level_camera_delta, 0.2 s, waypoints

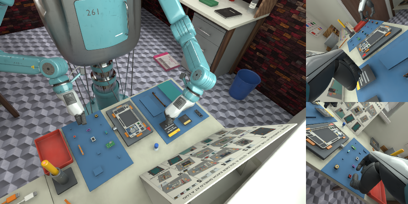R -238 600 378, 0 100 0, 53 0 -85, 5, tips 18 33 106, 18 62 108, 6 43 74. L 122 589 381, 0 100 -1, 75 1 66, 0, tips 21 -44 80, 18 -47 124, 6 -44 74. Base. Camera 641, 7 77 63, 100 -9 0

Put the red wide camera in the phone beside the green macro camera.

R500506500500500500501t500500500i500500500m500500500 L500500500t500500500i500499501m500500500
